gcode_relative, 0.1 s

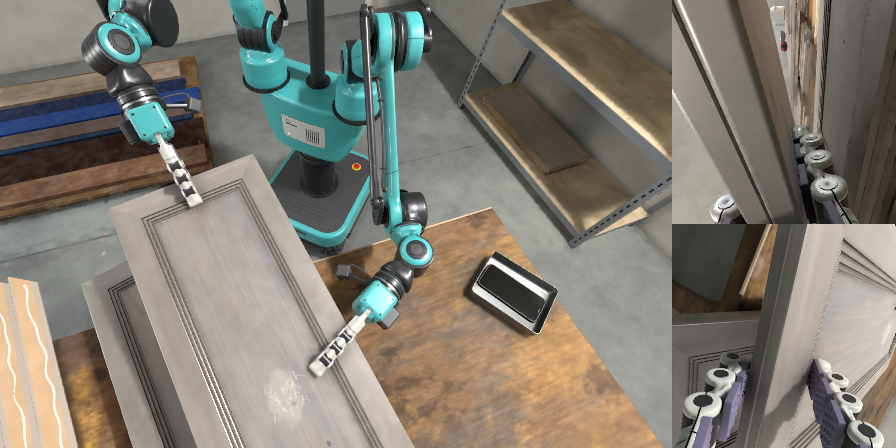R 661 88 227, 38 58 -73, 39 61 69, 40. L 816 436 157, 95 -30 -5, -10 -16 -98, 15. Camera 864 475 722, -46 -20 -87, -42 91 2

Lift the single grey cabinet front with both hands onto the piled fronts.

T1 G91 G1 X14.9 Y-16.3 Z-0.5 A0.2 B-0.2 C0.7 S27.6
T2 G91 G1 X10.8 Y-14.3 Z-0.2 A0.0 B-0.3 C0.7 S0.0
